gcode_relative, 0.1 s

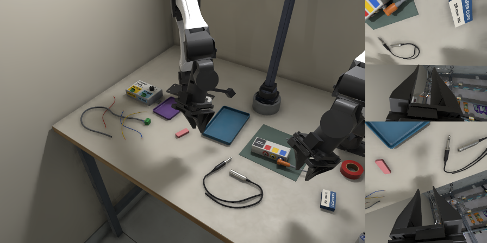R 323 -101 115, 45 -3 -89, 27 96 10, 32. L 353 220 127, 40 -36 -84, 56 82 -9, 33. Camera 899 257 740, -61 -44 -66, -53 84 -7

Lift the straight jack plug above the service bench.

T1 G91 G1 X0.6 Y18.9 Z-1.3 A-0.7 B0.4 C-0.4 S31.6
T2 G91 G1 X-1.0 Y-8.0 Z-3.3 A0.0 B-0.1 C-3.8 S32.5
